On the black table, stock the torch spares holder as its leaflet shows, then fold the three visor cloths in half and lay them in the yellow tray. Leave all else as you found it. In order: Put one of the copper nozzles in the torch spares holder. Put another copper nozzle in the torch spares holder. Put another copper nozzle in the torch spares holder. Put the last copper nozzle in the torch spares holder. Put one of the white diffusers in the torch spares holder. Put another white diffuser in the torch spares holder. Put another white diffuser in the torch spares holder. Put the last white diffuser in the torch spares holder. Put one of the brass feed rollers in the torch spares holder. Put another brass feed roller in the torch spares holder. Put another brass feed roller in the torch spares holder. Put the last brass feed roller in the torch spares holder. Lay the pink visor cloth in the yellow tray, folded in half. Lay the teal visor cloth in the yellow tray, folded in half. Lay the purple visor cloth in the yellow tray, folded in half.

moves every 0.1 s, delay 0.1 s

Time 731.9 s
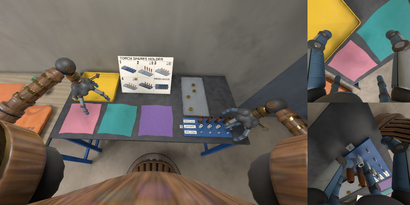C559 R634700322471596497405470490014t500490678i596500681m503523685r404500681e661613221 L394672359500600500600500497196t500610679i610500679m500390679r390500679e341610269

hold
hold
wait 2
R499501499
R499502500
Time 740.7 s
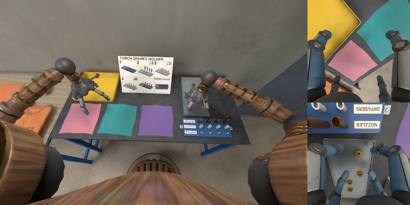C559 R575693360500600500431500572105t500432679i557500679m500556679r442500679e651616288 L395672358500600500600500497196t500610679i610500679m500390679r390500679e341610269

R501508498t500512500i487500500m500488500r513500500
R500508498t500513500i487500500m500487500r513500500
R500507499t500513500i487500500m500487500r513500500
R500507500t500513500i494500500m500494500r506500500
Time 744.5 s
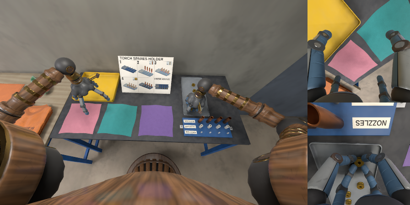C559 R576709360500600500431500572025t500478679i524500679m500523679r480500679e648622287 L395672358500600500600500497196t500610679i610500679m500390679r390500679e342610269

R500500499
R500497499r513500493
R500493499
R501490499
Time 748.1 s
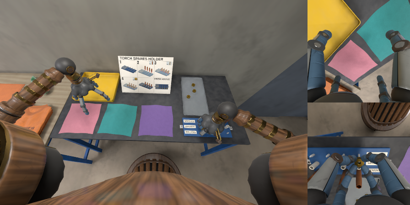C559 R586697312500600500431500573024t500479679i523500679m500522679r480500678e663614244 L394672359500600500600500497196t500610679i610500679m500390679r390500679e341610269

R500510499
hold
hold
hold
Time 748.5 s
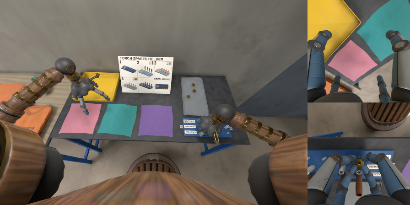C559 R586701312500600500431500573024t500479679i523500679m500522679r480500678e663615243 L394672358500600500600500497196t500610679i610500679m500390679r390500679e341610269

R501501498
R501502498i483499491m502484492r511500494
R501503499
R500503499
R500503499
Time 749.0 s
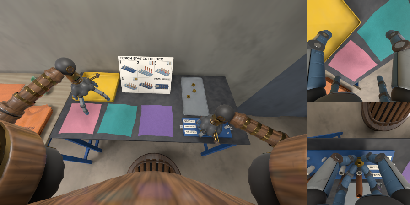C559 R586702312500600500431500573024t500479679i523500679m500522679r480500678e663615243 L394672359500600500600500497196t500610679i610500679m500390679r390500679e341610269

R500503499
R500504499
R500505499
R500505498
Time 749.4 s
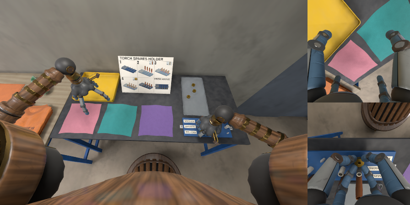C559 R586704312500600500431500572024t500479679i523500679m500522679r480500678e662616243 L395672358500600500600500497196t500610679i610500679m500390679r390500679e341610269

R500504498
R500504498
R500504498
R500503498
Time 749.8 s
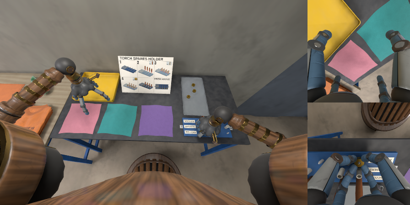C559 R586706312500600500431500573024t500479679i523500679m500522679r480500678e662617243 L394672358500600500600500497196t500610679i610500679m500390679r390500679e341610269

R500503498
hold
hold
Rt501508496i487500494m502488494r508500496
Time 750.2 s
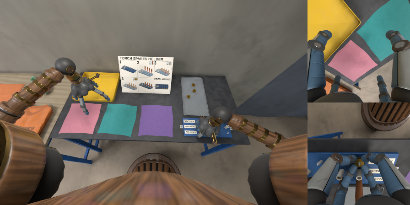C559 R586707312500600500431500573024t500479679i523500679m500522679r480500678e662617243 L394672358500600500600500497196t500610679i610500679m500390679r390500679e341610269

Rt500503499i496500498m501496498r503500499
Rt500499500i501500500m500501500r499500500
Rt500499500m500501500r499500500
Rt500498500i502499500m500501500r498500500
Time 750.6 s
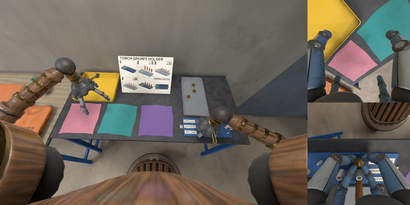C559 R586707312500600500431500572026t500478679i524501679m500524679r479500679e662617243 L395672358500600500600500497196t500610679i610500679m500390679r390500679e341610269

Rt500497500i502499500m501502500
Rt500496500i504499500m501504500r497500500
Rt500496500i503500500
Rm501503500
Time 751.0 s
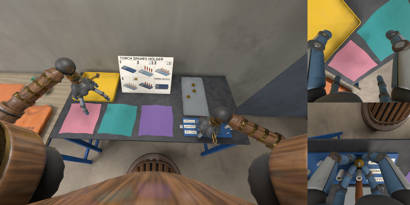C559 R586707312500600500431500573032t500475679i527500679m500526679r476500679e662617243 L395672358500600500600500497196t500610679i610500679m500390679r390500679e341610269

Rt500498500m501503500
Rr500500499
Rm499500500
Rt500501500m499499500
hold
Rm500499500
R501499499t500497500i504500500m500503500r495500501
R501491499t500495500i506500500m500504500r494500501
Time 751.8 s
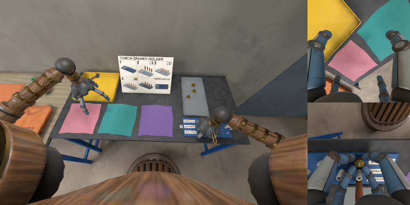C559 R586707312500600500431500572035t500473679i528500679m500528679r475500678e662617243 L394672359500600500600500497196t500610679i610500679m500390679r390500679e341610269

R500482499i504500500r494500501
R500477499i501500500
R500476499
R500474499
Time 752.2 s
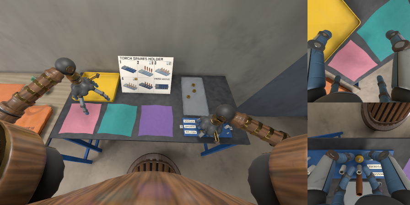C559 R586699312500600500431500573043t500469679i532500679m500532679r469500679e663614243 L394672359500600500600500497196t500610679i610500679m500390679r390500679e341610269

R500473500
R499473505
R498475512
R497483521
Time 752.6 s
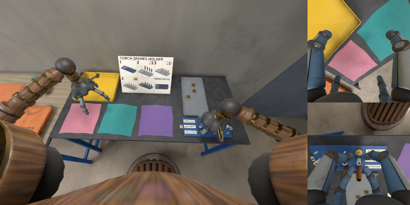C559 R586687314500600500431500573044t500468679i532500679m500532679r469500679e665610245 L394672359500600500600500497196t500610679i610500679m500390679r390500679e341610269

R497491528
R496496533
R495499534
R495500534
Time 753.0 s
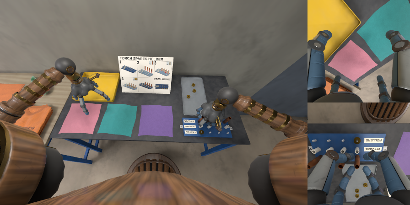C559 R584684327500600500431500573044t500468679i532500679m500532679r469500679e664610257 L395672358500600500600500497196t500610679i610500679m500390679r390500679e341610269

R495499534
R495499535
R495500536
R495500536
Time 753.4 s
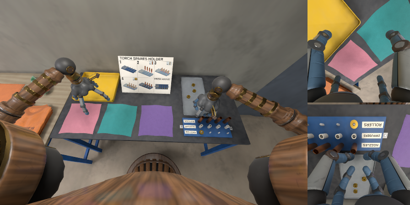C559 R581684342500600499431501572044t500468679i532500679m500532679r469500679e660611272 L394672358500600500600500497196t500610679i610500679m500390679r390500679e341610269

R495499536
R495499536
R495499536
R495499535
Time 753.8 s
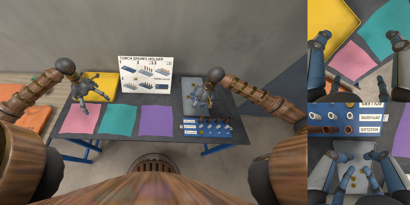C559 R579684358500600499431501572044t500468679i532500679m500532679r469500679e655612285 L395672358500600500600500497196t500610679i610500679m500390679r390500679e341610269

R495500534
R496500534e487495527
R496500533e486494527
R496503532e485497524
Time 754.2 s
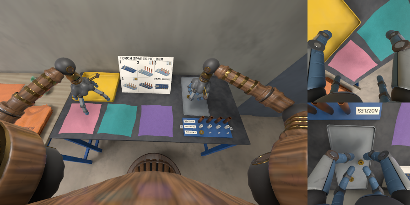C559 R577684374500600499431501573044t500468679i532500679m500532679r469500679e649610297 L395672358500600500600500497196t500610679i610500679m500390679r390500679e341610268

R496509529e484501521
R497516524e485505516
R498522517e487508511
R499525510
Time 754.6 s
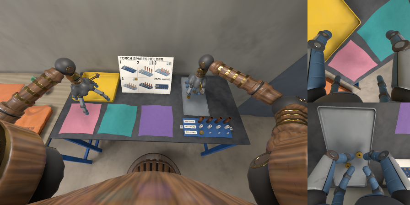C559 R575689386500600499431501572044t500468679i532500679m500532679r469500679e642610306 L395673358500600500600500497196t500610679i610500679m500390679r390500679e342610268

R500526506
R501526502
R501525500
R500523499
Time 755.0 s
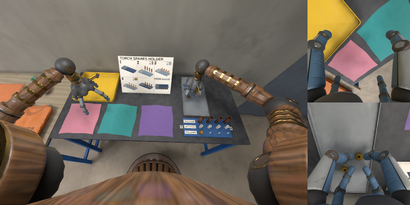C559 R575701389500600499431500572044t500468679i532500679m500532679r469500679e638615307 L395672358500600500600500497196t500610679i610500679m500390679r390500679e342610268

R500520499
R501514499e496504501
R501508499
hold
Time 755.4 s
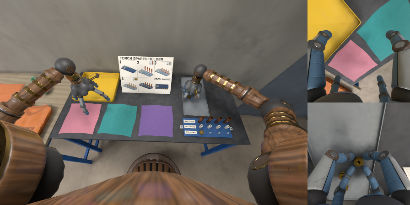C559 R575709389500600500431500573044t500468679i532500679m500532679r469500679e636619307 L395672358500600500600500497196t500610679i610500679m500390679r390500679e342610268

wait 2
Rt500502500i498500500m500498500r503500500
Rt500504500i496500500m500496500r505500500
Rt500504500i496500500m500495500
Rt500504500i496500500m500495500r505500500
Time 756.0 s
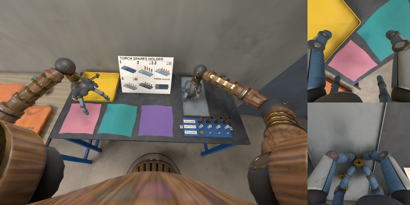C559 R575709389500600500431500573040t500470679i530500679m500530679r471500679e636619307 L395673358500600500600500497196t500610679i610500679m500390679r390500679e342610268

Rt500504500i496500500m500495500r505500500
Rt500504500i496500500m500495500r505500500
Rt500504500i495500500m500495500r505500500
Rt500505500i495500500m500495500r505500500
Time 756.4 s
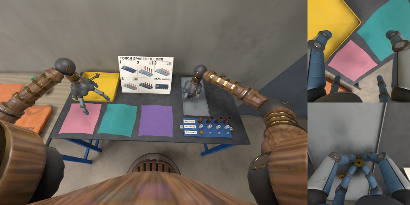C559 R575709389500600500431500573029t500475679i525500679m500524679r477500679e636619307 L395673358500600500600500497196t500610679i610500679m500390679r390500679e342610268

Rt500499500i501500500m500495500r500499500
R501501499t500502499i496500498m500497498r504500498
Rt500506496i490500495m500492495r510500495
Rt500511494i485500492m500488492r515500492
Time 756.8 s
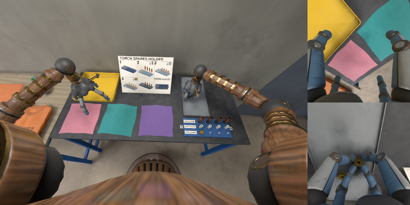C559 R575709389500600500431500572025t500476679i524500679m500521679r478500679e636619307 L395673358500600500600500497196t500610679i610500679m500390679r390500679e342610268

Rt500511495i484500492m500486493r515500492
Rm500487493
Ri486499493
hold
Rr515499492
R500499499
R500492499
R500484499
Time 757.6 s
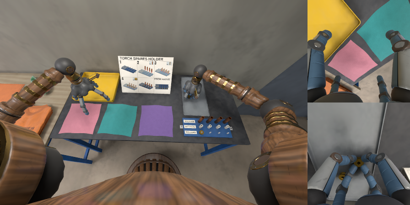C559 R575709389500600500431500572023t500478679i523500678m500521678r479501678e636619307 L395672358500600500600500497196t500610679i610500679m500390679r390500679e342610268

R501479499
R501478499
R501477498
R502476497e505488504
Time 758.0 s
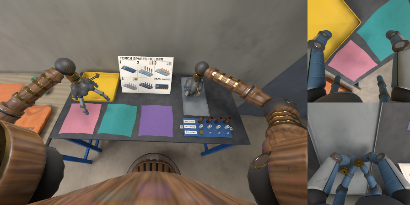C559 R575700389500600500431500572023t500478679i523500678m500521678r479501678e638615307 L395672358500600500600500497196t500610679i610500679m500390679r390500679e342610268

R502475495e506486503
R503474493
R504475488
R506478482m501487494r514498493
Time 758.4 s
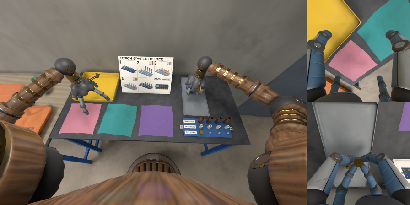C559 R575690387500600501431500572023t500478679i523500678m500521678r479501678e641611306 L395673358500600500600500497196t500610679i610500679m500390679r390500679e342610268

R508484477
R509490473
R510495471e513499481
R510498470e514499479
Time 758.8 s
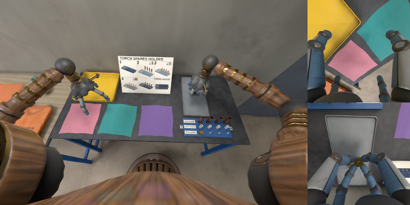C559 R578683378500600501431500573023t500478679i523500678m500520678r479500679e647610299 L395673358500600500600500497196t500610679i610500679m500390679r390500679e342610268

R511500469
R511500468
R511499468
R511500468
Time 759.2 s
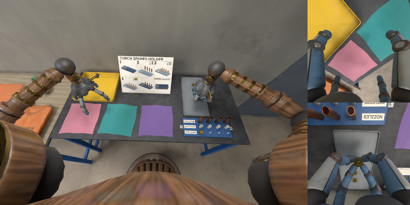C559 R583683365500600501431499573023t500478679i523500678m500520678r479500679e654610288 L395672358500600500600500497196t500610679i610500679m500390679r390500679e341610268

R511500468
R510499467e511497474
R510499467
R511500468
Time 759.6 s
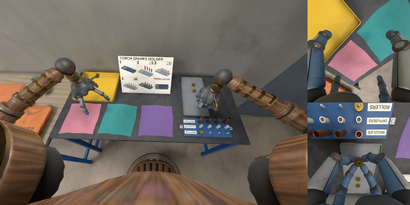C559 R588683350500600501431499573023t500478679i523500678m500520678r479500679e660610272 L394672358500600500600500497196t500610679i610500679m500390679r390500679e341610269

R511500468
R510499468
R510499468
R510499469
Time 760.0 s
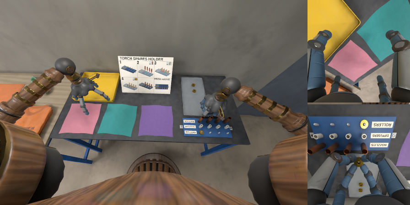C559 R592683338500600501431499572023t500478679i523500678m500520678r479500679e663610261 L394673358500600500600500497196t500610679i610500679m500390679r390500679e341610269

R510500470
R510500471
R510501471t500511494i486498493
R509503472
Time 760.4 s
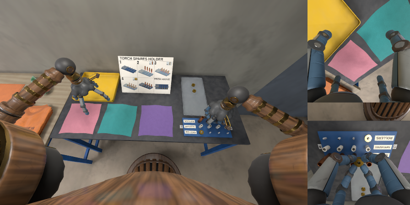C559 R597683325500600501431500573023t500478679i523500678m500520678r479500679e666608246 L394673358500600500600500497196t500610679i610500679m500390679r390500679e341610269

R508508475
R506513479e501496481
R504518485e503491492
R503520490e505487502
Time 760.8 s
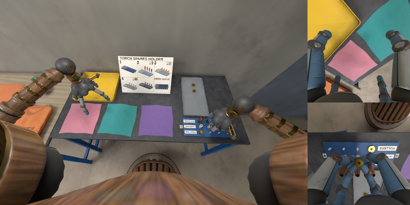C559 R600688314500600500431500572023t500478679i523500678m500520678r479500679e667605234 L394672359500600500600500497196t500610679i610500679m500390679r390500679e341610269

R502521495e502494504
R501521498
R500519499
R500516498
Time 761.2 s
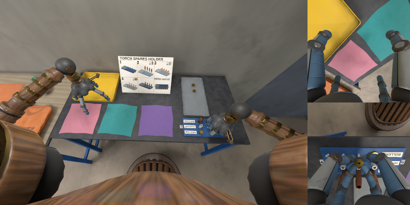C559 R601698312500600500431500572023t500478679i523500678m500520678r479500679e667605234 L394673359500600500600500497196t500610679i610500679m500390679r390500679e341610269

R500509498
hold
hold
R500499500
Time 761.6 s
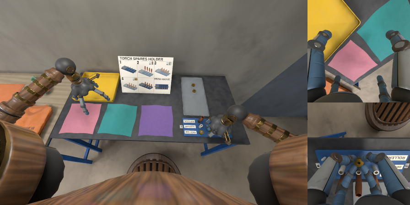C559 R601701312500600500431500572023t500478679i523500678m500520678r479500679e666606234 L394673359500600500600500497196t500610679i610500679m500390679r390500679e341610269

hold
hold
R501501499
R501502499r514497492
R501503500
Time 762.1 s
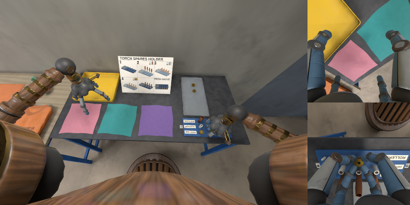C559 R601702312500600500431500573023t500478679i523500678m500520678r479500679e666607234 L394673359500600500600500497196t500610679i610500679m500390679r390500679e341610269

R500503500
R500503499
R500503499
R500504499
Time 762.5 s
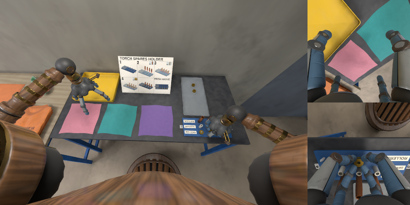C559 R601703312500600500431500573023t500478679i523500678m500520678r479500678e666607234 L394673359500600500600500497196t500610679i610500679m500390679r390500679e341610269

R500504499
R500504499
R500504499
R500504499
